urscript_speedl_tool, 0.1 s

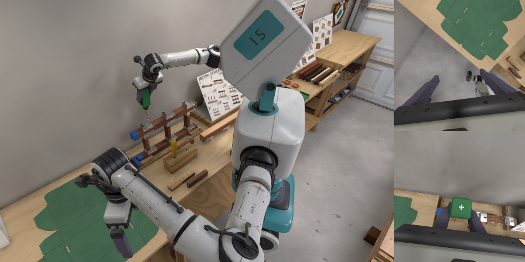R -266 632 1009, -35 86 37, 73 0 68, 42. L -183 637 339, 0 100 0, -2 0 100, 128. Base. Camera 1020, 0 64 77, 100 1 0

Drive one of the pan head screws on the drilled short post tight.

speedl(in_tool([0.000, 0.000, 0.000, 0.00, 0.00, 0.00]), a=5) # right
rq_move(192) # right
speedl(in_tool([0.000, 0.000, 0.000, 0.00, 0.00, 0.00]), a=5) # left
rq_move(0) # left
set_base([0.000, 0.000, 0.00])
